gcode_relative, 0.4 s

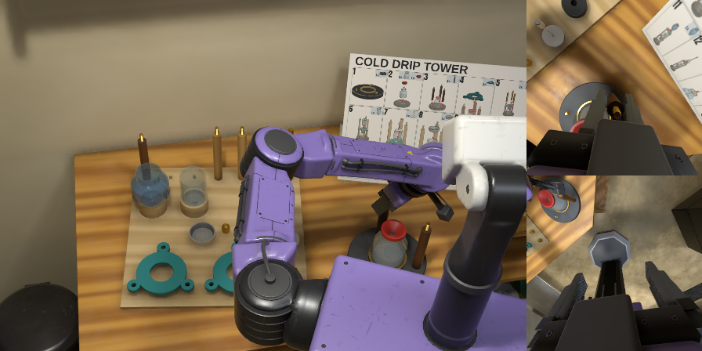R 342 -110 409, 0 0 -100, 0 -100 0, 94. L 570 125 125, 24 36 -90, 83 -56 0, 29. Base. Camera -529 100 1377, 65 17 -74, 28 -96 2

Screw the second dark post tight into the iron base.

T2 G91 G1 X-0.7 Y-0.8 Z-0.8 A-11.9 B8.0 C-0.8 S28.8
